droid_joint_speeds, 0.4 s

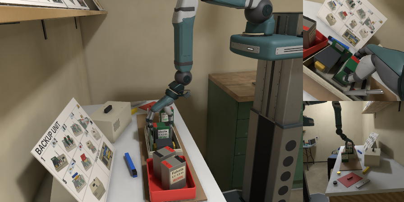R joints -6 67 113 -38 13, 542 70 109, 2 13 -99, 100 -8 1, 64, tips 16 7 125, 20 86 125, 4 85 125. Torso joints 952. Camera 785 1007 587, -20 -92 -35, -97 23 -5

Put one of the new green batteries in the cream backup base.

[0.00, 0.01, 0.00, -0.01, 0.00, 0.29, -0.004, -0.098, 0.017, 0.001, 0.067, 0.007, 0.001, 0.038, 0.007, 0.000]
